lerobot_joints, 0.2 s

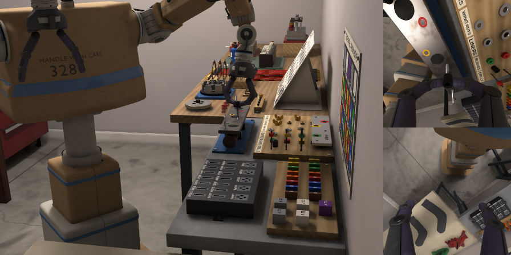R joints 157 19 -112 115 -62 56 99, 278 -153 1175, 0 0 -100, 0 100 0, 126, tips 0 -74 146, 0 74 147. L joints 124 17 105 125 66 20 -29, 210 476 956, 9 -25 -97, 95 33 0, 12, tips 0 16 129, 0 -12 130. Torso joints 512. Base. Camera 1426 -536 1403, -79 53 -31, 57 82 -3
{"right_j1.pos": 156.8, "right_j2.pos": 18.7, "right_j3.pos": -112.4, "right_j4.pos": 115.4, "right_j5.pos": -61.7, "right_j6.pos": 56.0, "right_j7.pos": 98.6, "right_grip.pos": 100, "right_thumb_x.pos": 0.0, "right_thumb_y.pos": -74.4, "right_thumb_z.pos": 146.1, "right_index_x.pos": 0.0, "right_index_y.pos": 73.7, "right_index_z.pos": 146.7, "left_j1.pos": 123.5, "left_j2.pos": 17.4, "left_j3.pos": 105.0, "left_j4.pos": 124.9, "left_j5.pos": 65.8, "left_j6.pos": 19.6, "left_j7.pos": -29.4, "left_grip.pos": 9, "left_thumb_x.pos": 0.0, "left_thumb_y.pos": 15.9, "left_thumb_z.pos": 129.3, "left_index_x.pos": 0.0, "left_index_y.pos": -12.5, "left_index_z.pos": 130.0, "t1.pos": 512.3, "forward.pos": 0.0, "left.pos": 0.0, "turn_left.pos": 0.0}

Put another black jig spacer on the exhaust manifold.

{"right_j1.pos": 156.8, "right_j2.pos": 18.7, "right_j3.pos": -112.4, "right_j4.pos": 115.4, "right_j5.pos": -61.7, "right_j6.pos": 56.0, "right_j7.pos": 98.6, "right_grip.pos": 100, "right_thumb_x.pos": 0.0, "right_thumb_y.pos": -74.4, "right_thumb_z.pos": 146.1, "right_index_x.pos": 0.0, "right_index_y.pos": 73.6, "right_index_z.pos": 146.8, "left_j1.pos": 123.6, "left_j2.pos": 17.4, "left_j3.pos": 105.0, "left_j4.pos": 124.9, "left_j5.pos": 65.8, "left_j6.pos": 19.6, "left_j7.pos": -29.3, "left_grip.pos": 0, "left_thumb_x.pos": 0.0, "left_thumb_y.pos": 9.9, "left_thumb_z.pos": 125.9, "left_index_x.pos": 0.0, "left_index_y.pos": -2.0, "left_index_z.pos": 124.3, "t1.pos": 512.3, "forward.pos": -0.2, "left.pos": -0.1, "turn_left.pos": 0.0}
